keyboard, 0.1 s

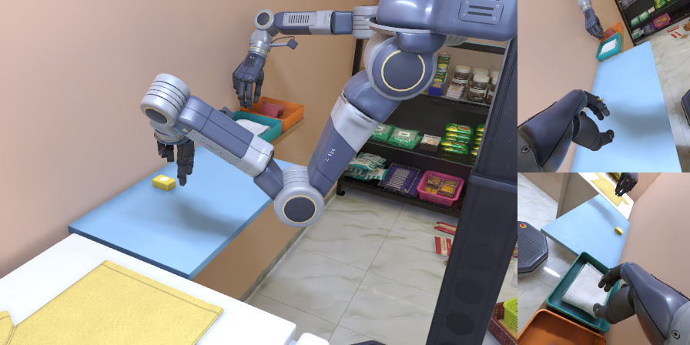R 3 511 1458, 4 100 7, -50 8 -86, 30, tips 15 24 124, 23 70 125, 6 70 125, -10 40 66, -22 39 60. L -133 491 932, 0 100 4, 3 4 -100, 27, tips 15 -26 124, 24 -68 125, 6 -68 125, -10 -41 66, -22 -40 59. Base. Camera 615, 2 46 89, 100 -5 0

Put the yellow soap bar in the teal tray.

R> a8 r2 s14 e4 z3 thumb 0 -3 0 index 0 3 0 middle 0 2 0
